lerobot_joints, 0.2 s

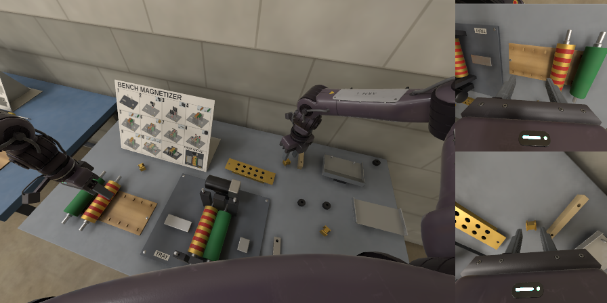R joints 95 43 -127 79 -57 9 113, 529 -313 884, 0 0 -100, 26 -97 0, 37. L joints 104 73 -121 100 -71 15 -88, 412 361 960, -10 -23 -97, 40 88 -25, 63. Torso joints 810. Base. Camera 129 -8 1511, 58 -7 -81, -12 -99 0
{"right_j1.pos": 94.7, "right_j2.pos": 43.0, "right_j3.pos": -126.7, "right_j4.pos": 79.4, "right_j5.pos": -57.2, "right_j6.pos": 9.3, "right_j7.pos": 113.0, "right_grip.pos": 33, "left_j1.pos": 104.1, "left_j2.pos": 73.1, "left_j3.pos": -120.8, "left_j4.pos": 100.1, "left_j5.pos": -71.4, "left_j6.pos": 15.2, "left_j7.pos": -88.2, "left_grip.pos": 57, "t1.pos": 809.9, "forward.pos": 0.0, "left.pos": 0.0, "turn_left.pos": 0.0}

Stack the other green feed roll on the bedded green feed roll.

{"right_j1.pos": 94.7, "right_j2.pos": 43.0, "right_j3.pos": -126.7, "right_j4.pos": 79.4, "right_j5.pos": -57.2, "right_j6.pos": 9.3, "right_j7.pos": 113.0, "right_grip.pos": 33, "left_j1.pos": 103.7, "left_j2.pos": 72.1, "left_j3.pos": -121.2, "left_j4.pos": 93.0, "left_j5.pos": -72.0, "left_j6.pos": 12.2, "left_j7.pos": -94.2, "left_grip.pos": 57, "t1.pos": 809.7, "forward.pos": -0.1, "left.pos": 0.2, "turn_left.pos": 0.0}
